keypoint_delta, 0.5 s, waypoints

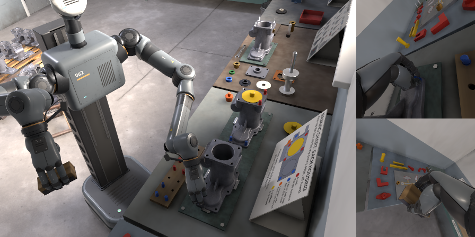R -376 660 513, -1 100 0, 41 0 -91, 42, tips 16 15 124, 26 73 125, 6 73 124, -15 73 121. L 5 995 635, 17 98 -8, -12 10 99, 2, tips 16 -38 123, 24 -56 124, 6 -57 125, -14 -43 56. Base. Camera 1040, -5 67 74, 100 7 0

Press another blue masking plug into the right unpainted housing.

R501500500506501486494501514t503535491i498481495m501490497r501495499 L500520499500500497499501506t503476489i499511495m500512494r500500500 B500500500
